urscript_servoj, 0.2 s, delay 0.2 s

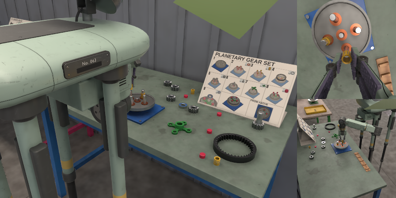R joints -96 105 65 126 63 100 75, 524 168 132, 0 0 -100, -94 35 0, 20. Torso joints 621. Base. Camera -328 -575 600, 72 54 -44, 60 -80 1
servoj([-1.6813, 1.8328, 1.1333, 2.1971, 1.0974, 1.7516, 1.3070])
rq_move(213)
set_torso([0.621])
set_base([0.000, 0.000, 0.0000])

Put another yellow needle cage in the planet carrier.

servoj([-1.6821, 1.8285, 1.1388, 2.2023, 1.1038, 1.7477, 1.3057])
rq_move(232)
